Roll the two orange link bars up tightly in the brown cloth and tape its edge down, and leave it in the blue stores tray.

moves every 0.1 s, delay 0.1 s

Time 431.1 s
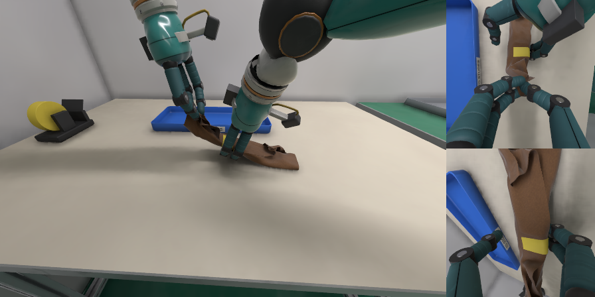C535 R507546325480584550474545414060t500461646i512538647m488538647e582475263 L487528320526597498493500400000t500507643i512499641m488501646e398466308 E526534

hold
R500501499496499500500t500502500m500498500
R500501498492498501500t500507499i500495499m500495499
R500501497490497502500t500503500i500498500m500498500
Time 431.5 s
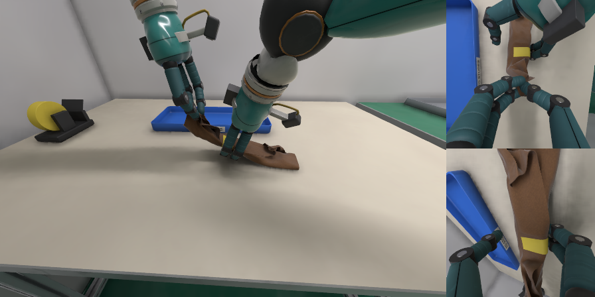C535 R507546324480585548475543413059t500461646i512538647m488538647e582474263 L487528320526597498493500400000t500507643i512499641m488501646e398466308 E526534

R500502496490497502500t500499500
R500501496490497502500t500497500
R500501496489496502500t500498500i500499500
R500502497489496503500
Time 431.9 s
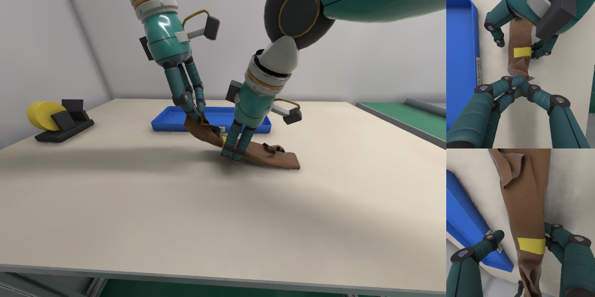C535 R507547323476591534477529407056t500463645i512537647m488536647e581473264 L487528320526597498493500400000t500507643i512499641m488501646e398466308 E526534

R500502497489496504500
R501502497488496504500 L500499500
R501502497487495504500
R501502498487495504500e488506503
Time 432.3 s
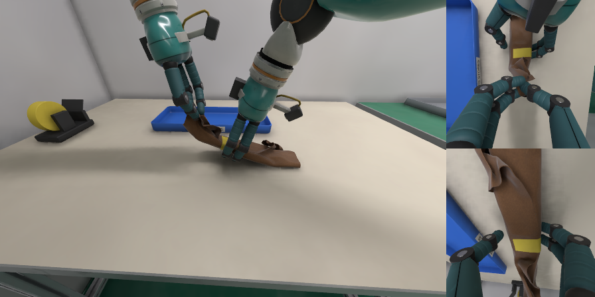C535 R507548321470594517482512402056t500463645i512536647m488536647e580475264 L487528320526597498493500400000t500507643i512499641m488501646e398466308 E526534

R500502499487495504500
R500501499492497502500
hold
R500499500500500500500
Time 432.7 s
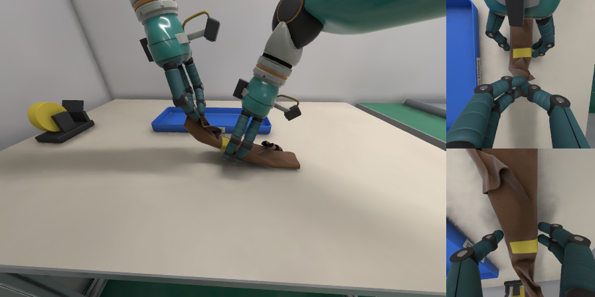C535 R507549319464593498489494401056t500463645i512536647m488536647e575479265 L487529320526597498493500400000t500507643i512499641m488501646e398466308 E526534

hold
hold
hold
R501499500499500499500t500508500i500492500m500492500
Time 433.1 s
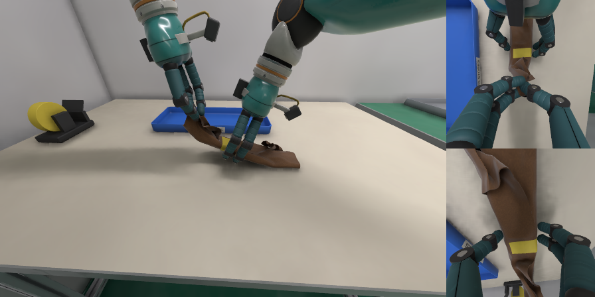C535 R507549320464593498488494401056t500463645i512536647m488536647e575478265 L487529320526597498493500400000t500507643i512499641m488501646e398466308 E526534

R501498500498499499500t500512500i500488500m500488500
R501498501497499499500t500512500i500488500m500488500
R500498500497499499500t500507499i500495499m500495499
Rt500518495i500488497m500487497
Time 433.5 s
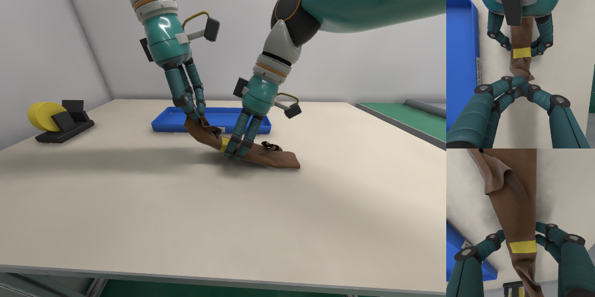C535 R507548320465594495489491401044t500468646i512529647m488530647e573478266 L487529320526597498493500400000t500507643i512499641m488501646e398466308 E526534

Rt500527491i500481494m500479494
Rt500527490i500480494m500479494
hold
hold
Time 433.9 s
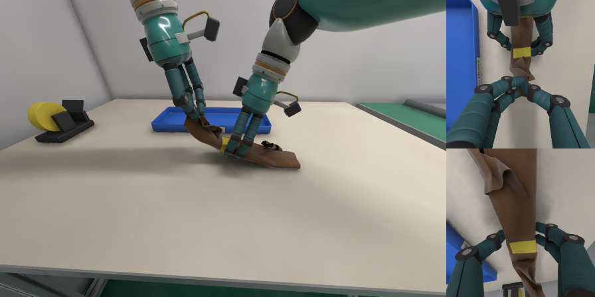C535 R507548320466594494490490401043t500469646i512529647m488530647e573478266 L487529320526597498493500400000t500507643i512499641m488501646e398466308 E526534

hold
hold
hold
hold
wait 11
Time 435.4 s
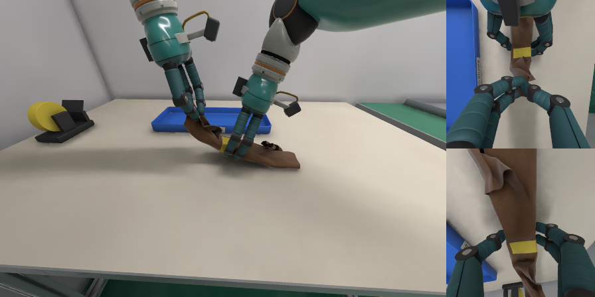C535 R507548320466594494490490401042t500470646i512529647m488529647e573478266 L487529320526597498493500400000t500507643i512499641m488501646e398466308 E526534

hold
hold
hold
hold
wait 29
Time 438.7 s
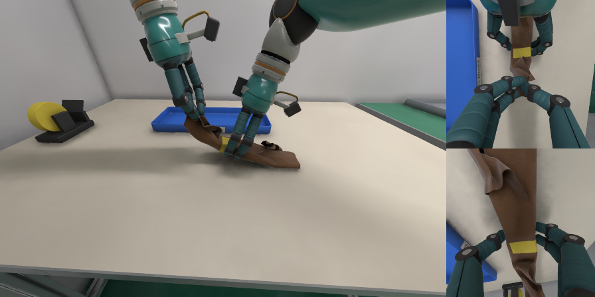C535 R507548320466594494490490401042t500470646i512529647m488529647e573478266 L487529320526597498493500400000t500507643i512499641m488501646e398466308 E526534

hold
hold
hold
hold
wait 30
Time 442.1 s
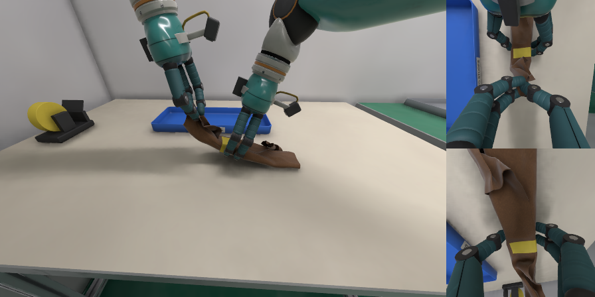C535 R507548320466594494490490401042t500470646i512529647m488529647e573478266 L487529320526597498493500400000t500507643i512499641m488501646e398466308 E526534

hold
hold
hold
hold
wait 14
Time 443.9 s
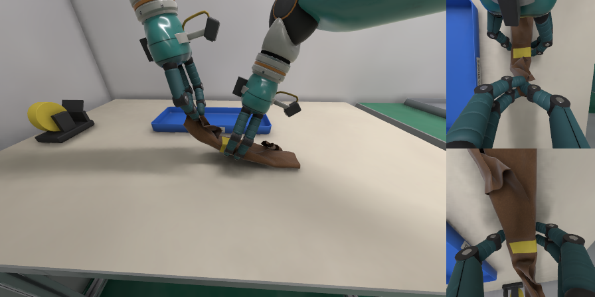C535 R507548320466594494490490401042t500470646i512529647m488529647e573478266 L487529320526597498493500400000t500507643i512499641m488501646e398466308 E526534

hold
hold
hold
hold
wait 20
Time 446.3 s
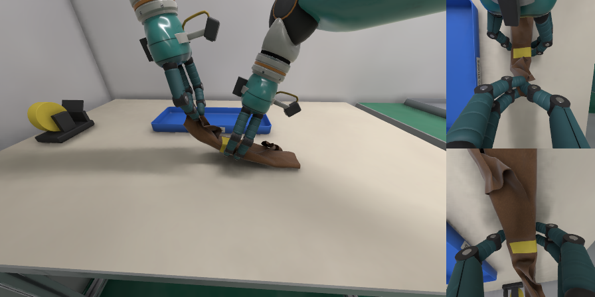C535 R507548320466594494490490401042t500470646i512529647m488529647e573478266 L487529320526597498493500400000t500507643i512499641m488501646e398466308 E526534

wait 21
L500500500m500519489
Lt500491494i500496501m500507494
Lt500511501i500480505m500484500
Lt500523503i500469506m500469501
Lt500530503m500469501
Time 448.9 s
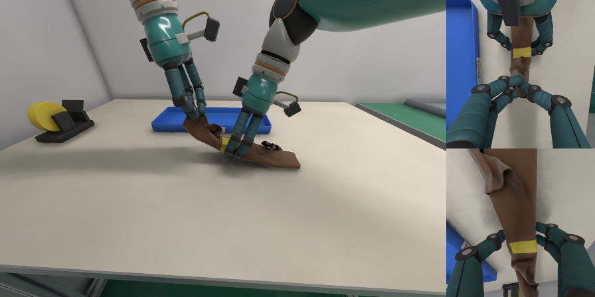C535 R507548320466594494490490401042t500470646i512529647m488529647e573478266 L487529320526597498493500400001t500510643i512490643m488494645e398466308 E526534

Lt500521502i500483502m500477501
Lt500509500m500489500
Lm500496500
hold
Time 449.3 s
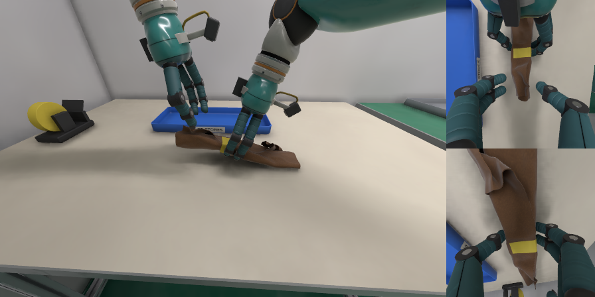C535 R507548320466594494490490401042t500470646i512529647m488529647e573478266 L487529320526597498493500400050t500534646i512468647m488467647e398466308 E526534

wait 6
R501499500
L499499500
L497495500
L494490500
L493487500
L491487500
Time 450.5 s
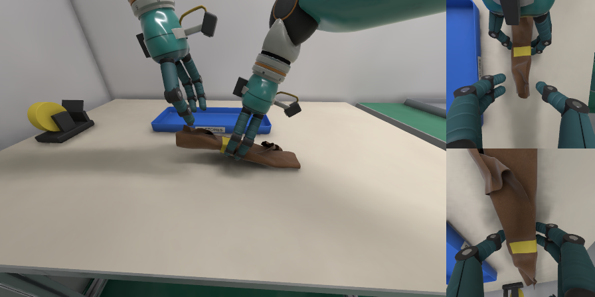C535 R507548320466594494490490401042t500470646i512529647m488529647e573478266 L485526320526597498493500400050t500534645i512468647m488467647e396464307 E526534

L485485500500500502500
L479483500500499505500
L474482500500499507500
L471482499501500509500
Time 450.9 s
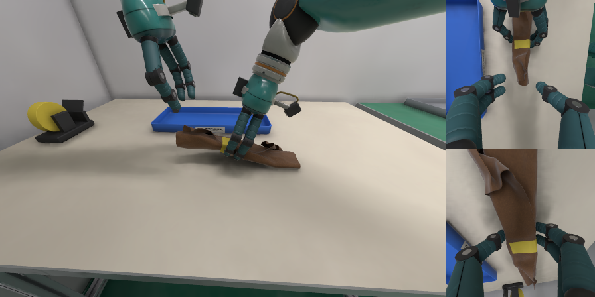C535 R507548320466594494490490401042t500470646i512529647m488529647e573478266 L478519320522598499494500400050t500534645i512468647m488467647e392458303 E526534

L470482499501500509500
L472483499500500508500
L482489500500499505500
hold
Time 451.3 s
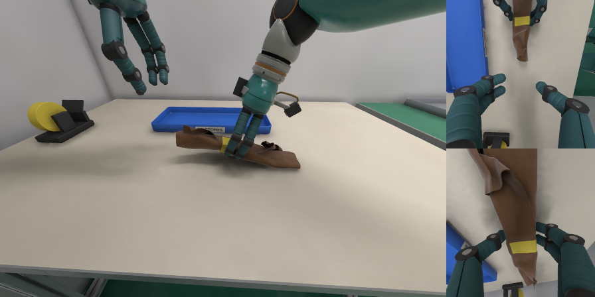C535 R507548320466594494490490401042t500470646i512529647m488529647e573478266 L465512320510599500494500400050t500534645i512468647m488467647e388452299 E526534

L500500500
hold
hold
hold
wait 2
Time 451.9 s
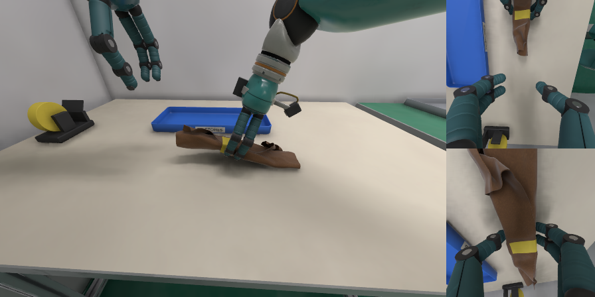C535 R507548320466594494490490401042t500470646i512529647m488529647e573478266 L465512320509600500494500400050t500534645i512468647m488467647e388452299 E526534

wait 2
R499496500499500495500
R499494500499500490500
R498492500499500488500
R499493500498500487500
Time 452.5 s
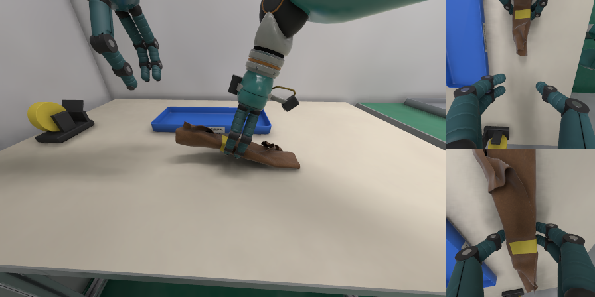C535 R507547320477597493489490401042t500470646i512529647m488529647e568474268 L465512320509600500494500400050t500534645i512468647m488467647e388452299 E526534

R499493500498500487500
R499492500498500488500
R499494500499500493500
hold
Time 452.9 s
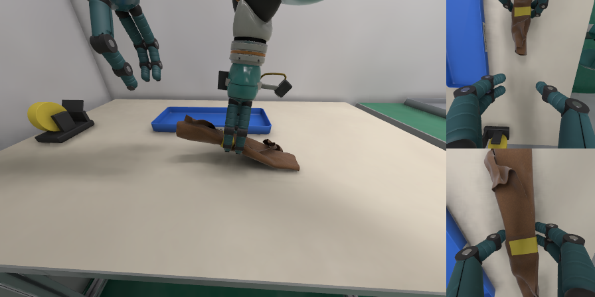C535 R507544320492599491487490401042t500470646i512529647m488528646e559470270 L465512320509600500494500400050t500534645i512468647m488467647e388452299 E526534

R501499500500500499500
hold
R500498500
hold
hold
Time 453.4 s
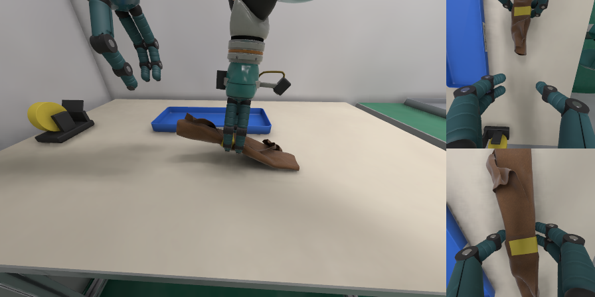C535 R507544320493599491487490401042t500470646i512529647m488528646e559470270 L465512320509600500494500400050t500534645i512468647m488467647e388452299 E526534

hold
R501499500 L501500500500501500500 B500500501
R503499499500501500500 L503500500 B500500503
R505499499 L505500501500501500500 B500500505
R506498499500502500500 L506500501500501500500 B500500508
R507498499499502500500 L508500502500502500500 B500500510
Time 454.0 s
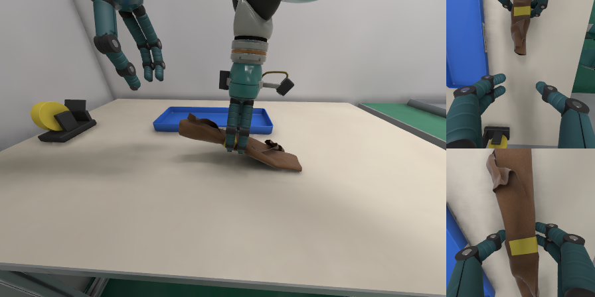C534 R509542320493599491486490401042t500470646i512529647m488528646e561468270 L467510321509600500493500400050t500534645i512468647m488467647e389451301 E526534

R510498498499502500500e509496499 L510500502500503500500 B500500512
R512499498500503500500e512495499 L511500502500503500500 B500500514
R513499497500503500500 L513500502500503500500 B500500515
R514498497500503500500 L514499502500503500500e514502510 B500500517
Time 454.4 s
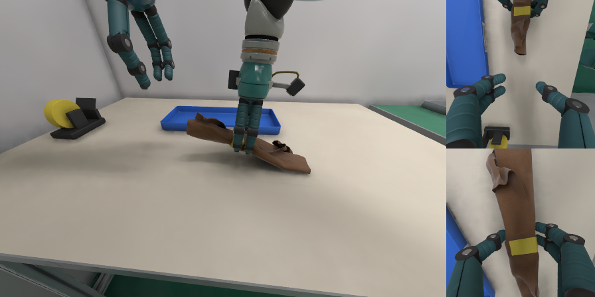C534 R511543320492599491482489402042t500470646i512529647m488528646e562467270 L468510322509600499489500401050t500534645i512468647m488467647e390453305 E526534

R515498497500504500500 L515500502500504500500 B500500519
R516498496500504500500 L517500501500504500500 B499500520
R517498496500504500500 L518500501500504500500 B499500521
R517499495500505499500 L518500501500504500500 B500500522
